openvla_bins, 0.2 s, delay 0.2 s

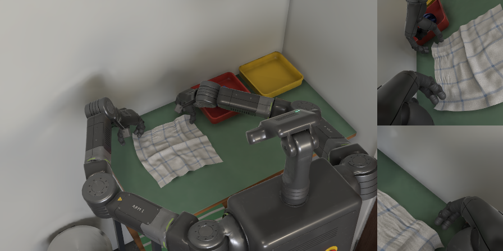R -6 -37 2091, 0 64 77, -54 -65 54, 46, tips 15 16 124, 23 77 125, 6 77 125, -10 40 66, -22 39 60. L -192 40 1972, -7 65 76, -72 49 -49, 46, tips 15 -16 124, 24 -77 125, 6 -77 125, -10 -40 67, -21 -39 60. Base. Camera 1588, -1 -65 -76

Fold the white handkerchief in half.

127 128 129 128 128 128 123 128 128 128 128 128 128 128 128 128 128 128 128 128 128 128 128 128 128 128 128 128 121 128 128 128 128 128 128 128 128 128 128 128 128 128 128 128 128 128 128
